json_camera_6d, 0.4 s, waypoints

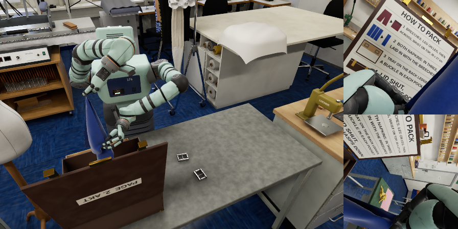R -294 -74 780, -68 49 54, -18 60 -78, 0, tips 5 44 101, 15 23 96, 2 48 109. L -276 125 897, -74 52 -43, -67 -44 60, 0, tips 10 -37 104, 18 -39 105, 3 -39 106. Base. Camera 935, -2 -80 -61
{"right": {"position": [-0.294, -0.074, 0.780], "rotation": [0.707, 0.629, 0.323, -0.181, 0.603, -0.777], "gripper": 0.000, "thumb": [0.005, 0.044, 0.101], "index": [0.015, 0.023, 0.096], "middle": [0.002, 0.048, 0.109]}, "left": {"position": [-0.276, 0.125, 0.897], "rotation": [-0.124, -0.730, -0.672, -0.665, -0.441, 0.602], "gripper": 0.000, "thumb": [0.010, -0.037, 0.104], "index": [0.018, -0.039, 0.105], "middle": [0.003, -0.039, 0.106]}, "base": [0.000, 0.000, 0.000]}

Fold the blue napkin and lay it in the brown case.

{"right": {"position": [-0.301, -0.072, 0.780], "rotation": [0.707, 0.624, 0.332, -0.167, 0.604, -0.779], "gripper": 0.000, "thumb": [0.017, 0.073, 0.083], "index": [0.015, 0.017, 0.092], "middle": [0.005, 0.025, 0.096]}, "left": {"position": [-0.271, 0.121, 0.899], "rotation": [-0.134, -0.734, -0.666, -0.602, -0.473, 0.643], "gripper": 0.000, "thumb": [0.018, -0.073, 0.081], "index": [0.014, -0.016, 0.090], "middle": [0.005, -0.026, 0.097]}, "base": [0.000, 0.000, 0.000]}
